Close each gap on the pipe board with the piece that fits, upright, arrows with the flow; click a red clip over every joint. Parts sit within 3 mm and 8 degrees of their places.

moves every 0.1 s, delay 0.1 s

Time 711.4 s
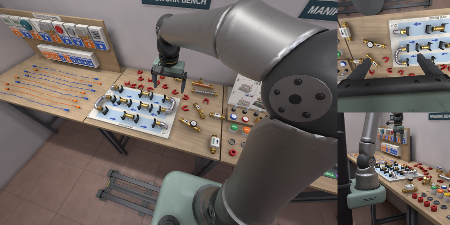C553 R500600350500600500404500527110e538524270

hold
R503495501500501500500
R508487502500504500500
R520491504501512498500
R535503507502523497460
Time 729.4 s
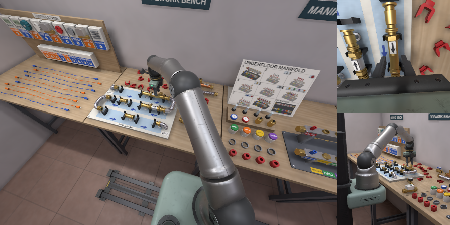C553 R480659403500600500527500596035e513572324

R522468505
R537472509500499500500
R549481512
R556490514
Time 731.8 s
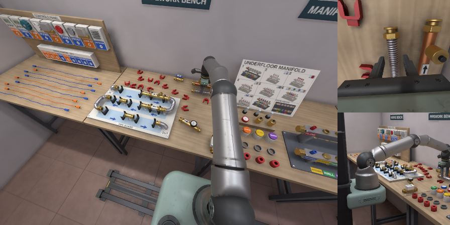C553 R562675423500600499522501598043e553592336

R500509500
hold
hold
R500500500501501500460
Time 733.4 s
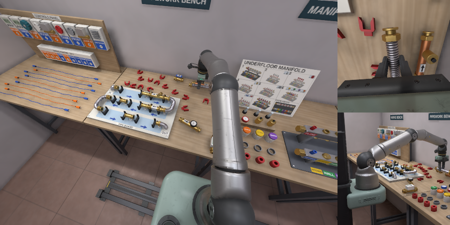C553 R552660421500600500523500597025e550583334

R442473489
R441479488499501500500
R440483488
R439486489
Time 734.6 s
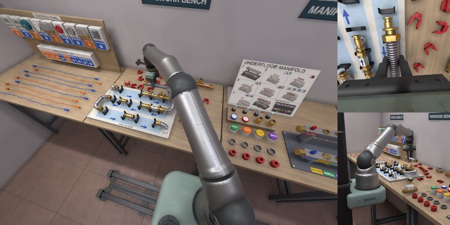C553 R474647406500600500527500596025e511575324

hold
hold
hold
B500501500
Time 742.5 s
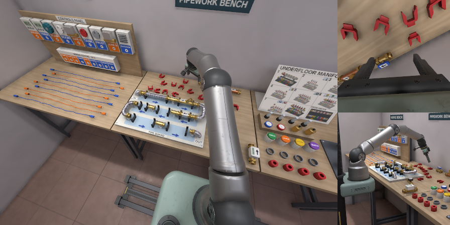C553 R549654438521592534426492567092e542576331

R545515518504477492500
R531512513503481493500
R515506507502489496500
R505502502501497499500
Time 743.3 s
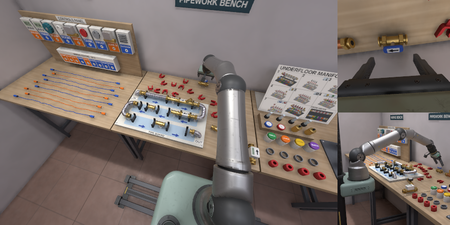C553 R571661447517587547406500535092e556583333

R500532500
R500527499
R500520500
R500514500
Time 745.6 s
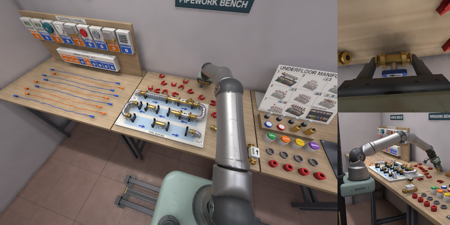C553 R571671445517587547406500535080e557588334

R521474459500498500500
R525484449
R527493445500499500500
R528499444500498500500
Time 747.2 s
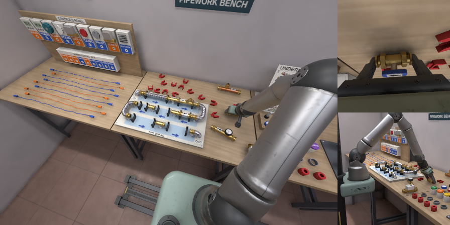C553 R607676372513587548404500527080e583548299

R500500500
hold
hold
R500501500500500500512
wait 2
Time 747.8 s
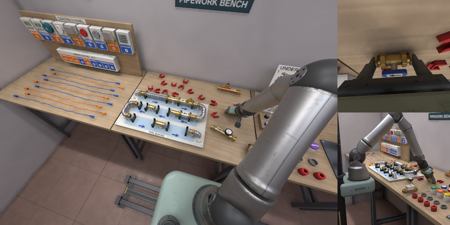C553 R607677372513587548404500527090e583548300

hold
hold
hold
R500491500
R500482500500503501500
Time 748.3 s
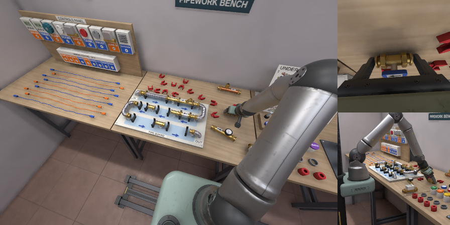C553 R607677372513587548404500527092e583549300

R500479499498513504500
R500482500495524508500
R499485500494529510500
R500489500494530510500
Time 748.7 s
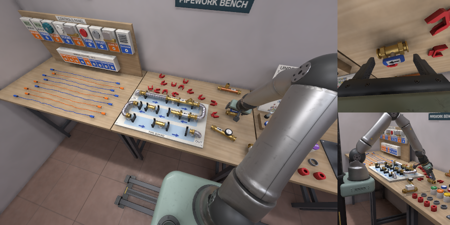C553 R607668372517590540414494551092e578544297

R500493500495530510500e488500507
R500496500495530510500e492503508
R500499499494530510500e493506510
R499501500494530510500
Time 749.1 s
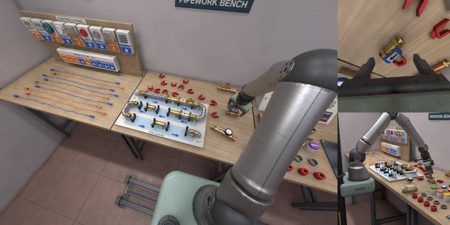C553 R607665372517596524448489585092e572543300

R500505499494530510500
R501509499494530510500
R500513500494530510500
R499516500495528509460
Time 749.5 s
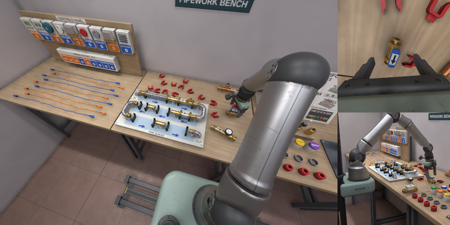C553 R607668372510599508494493600092e571548306

R500516500496523508460
R500514500497518506460
R501508499498510503488
hold
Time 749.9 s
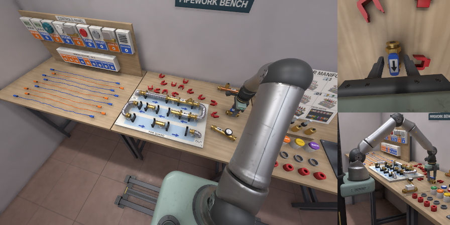C553 R607674372500600500527500596044e573555312

hold
hold
hold
R500505500
R500509501
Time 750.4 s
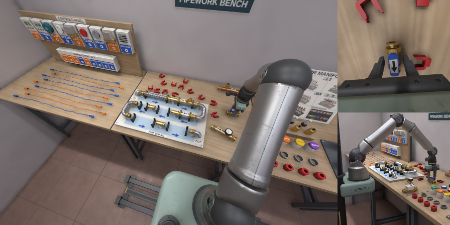C553 R607674372500600500527500596044e574556312

R500509501
R500506500
hold
hold
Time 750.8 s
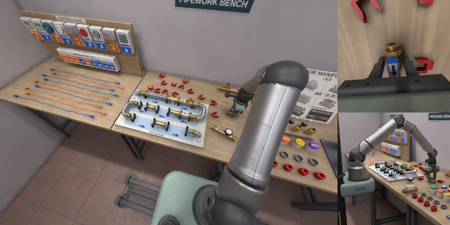C553 R607678372500600500527500596044e574558314

R500500500500500500460
R500500500500500500460
R500500500500500500471
hold
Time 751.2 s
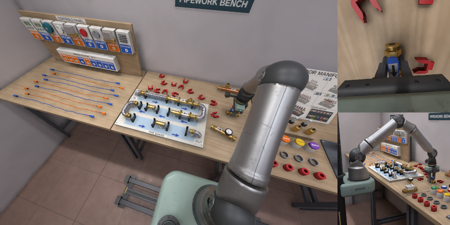C553 R607678372500600500527500596025e574558314

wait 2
R500491500
R498481500500499500500
R490471501500495500500
R479467502500488500500
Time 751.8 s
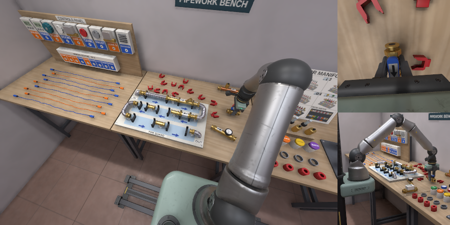C553 R606672372500600500526500597025e574555312

R466469503500478500500
R457473503500469500500
R451478503500465500500e487483487
R450481503500465500500e488486489
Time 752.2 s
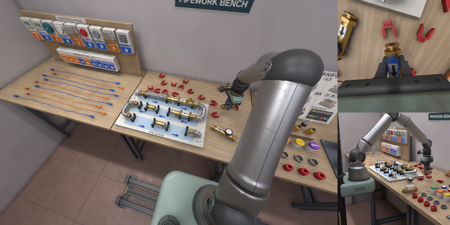C553 R590660373500600500488500599025e567546306

R447484504500465500500e486489492
R443485505500465500500
R440486504500466500500
R439488504500467500500
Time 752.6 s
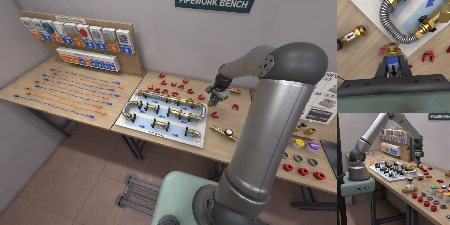C553 R566653375500600500438500578025e561541302

R438490505500467500500
R438491505500468500500
R437492505500469500500
R437494504500469500500
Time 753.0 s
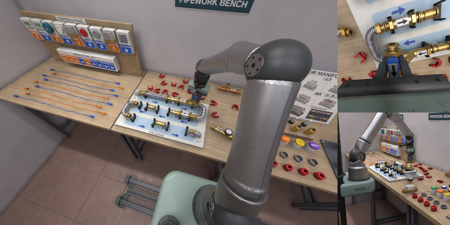C553 R538649377500600500408500538025e552540302

R437495505500469500500
R438497504500469500500
R437499505500468500500
R437500505500467500500e483517518
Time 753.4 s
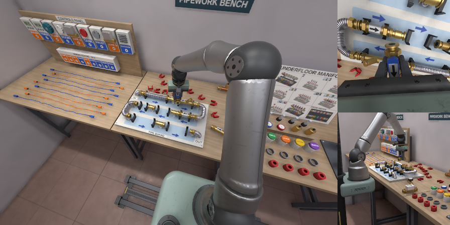C553 R510647378500600500400500490025e544543306

R438501505500467500500
R440503504500466501500
R441505504500465501500
R445507504500466500500
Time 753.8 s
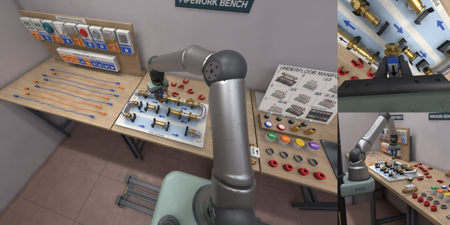C553 R482648380500600500419500441025e535551314

R450510504500466500500
R456511503501466500500
R467510502501472500500
R478508501500479500500
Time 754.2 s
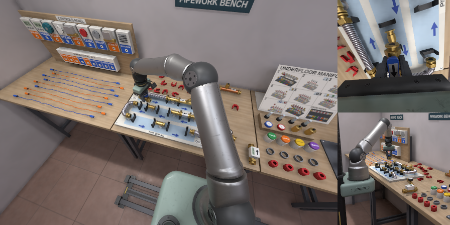C553 R461653382500600500459500409025e523563321

R490504501500489500500
R497501500500497501500
hold
hold
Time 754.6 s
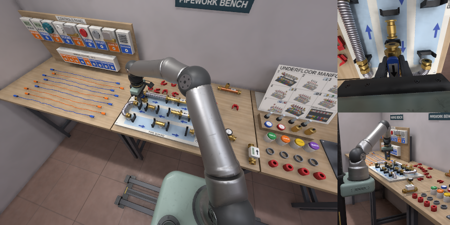C553 R457655382500600500473500404025e520568323

R499506501501500504500
R498513501502500507500
R500514501
R500511500501500502500
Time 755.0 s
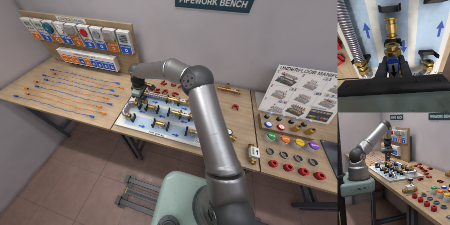C553 R456659382494600502473500404025e522568324

R500507499
R501504500
R502502500
R503501499499500499500
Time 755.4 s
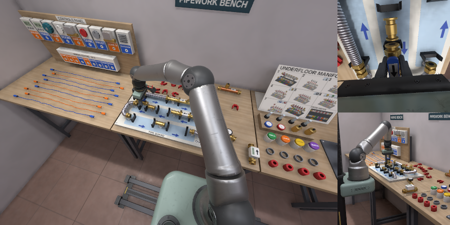C553 R456662382493600502473500404025e523569325

R502501499499500496500
R501503500498500493500
R500508500
R499512500500500498500
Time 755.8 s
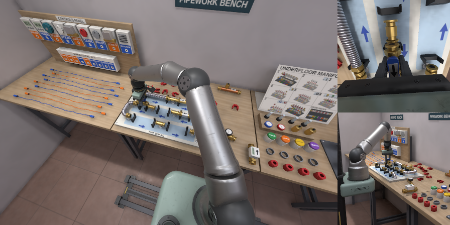C553 R457663382499600500473500404025e520570325

R499512500
R499510500
R501506500
R500503500
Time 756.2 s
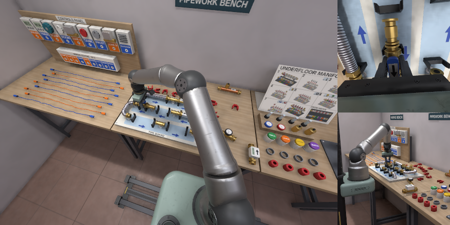C553 R457669382500600500473500404025e518574326

R500501500
hold
hold
R500501500500500500510
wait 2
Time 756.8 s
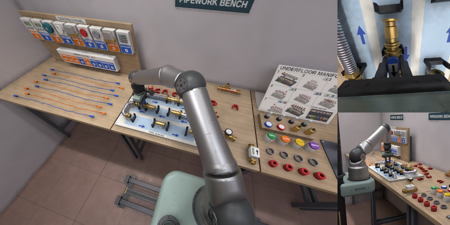C553 R457669382500600500473501404035e518574326

hold
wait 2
R500492500
R500483500
R500474500
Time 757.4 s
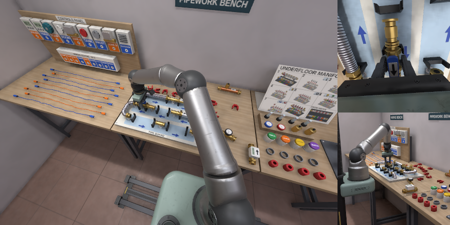C553 R457667382500600500473501404035e518573326

R503471500
R515469504e514485495
R530471508501501499503e521483496
R544476512502501497500e526481494
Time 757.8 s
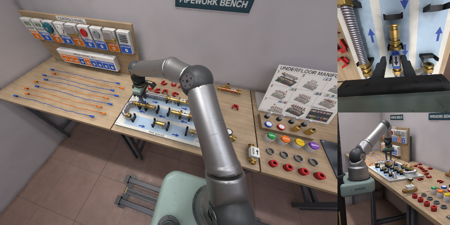C553 R462654384500600501473501404035e522567323

R554481515503501496500
R560487517503501496500
R561492516502501496500
R561495516502501497500
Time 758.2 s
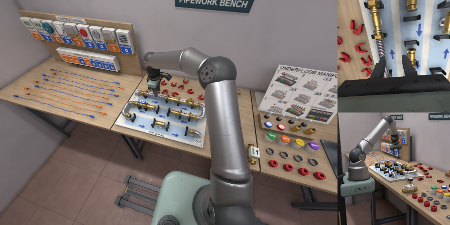C553 R486646390506600505471507404038e534559320

R561496517502501497500
R561498517502501497500
R560499517503501497500
R561500516503501497500
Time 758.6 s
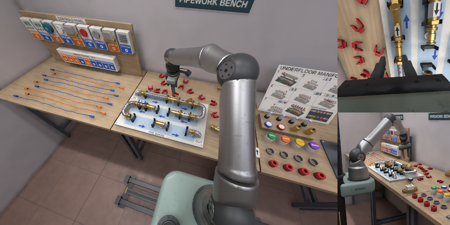C553 R513645398510599508470511405038e546555318

R561501516502501497500
R561503517502501497500e526506501
R560504517502501497500
R561503517502501497500
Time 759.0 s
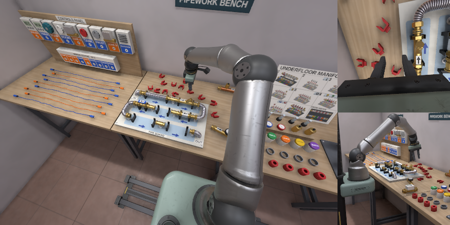C553 R540646405515598511469516406038e557556318

R560504516502500497500
R560505516502500497500
R561506517503501497500
R560507517503501497500
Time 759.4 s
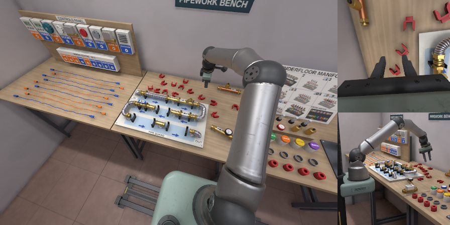C553 R567648413519597514470520407038e567561319

R560507516503501497500
R560508516503501497500
R560509517503501497500
R560510517503501496500
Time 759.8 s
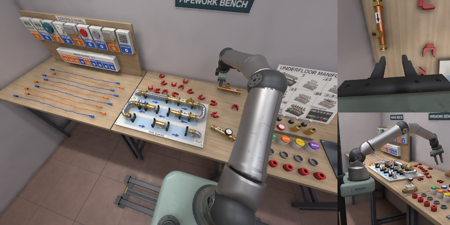C553 R594651420523596518469525408038e576570322

R558511516503501496500
R548510513503501496500
R535509509503501497500
R518504505
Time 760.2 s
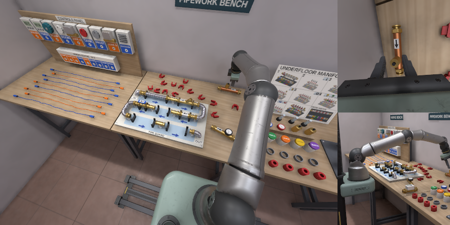C553 R617656426528594521469530410038e582585326

hold
R499500501500500499500
hold
R500503500
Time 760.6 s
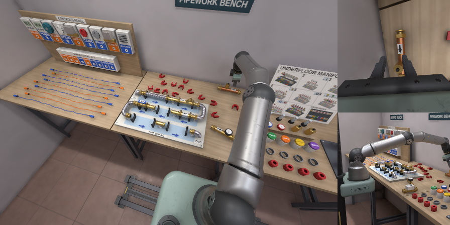C553 R620657427530593522469531410038e582589327

R500517500
R500532500
R500538501
R500533500
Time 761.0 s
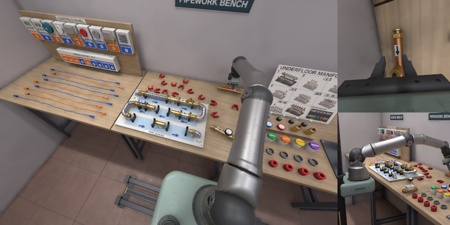C553 R620666427530593522469531410038e583592328

R499526500
R499518500
R500509500
R500502500
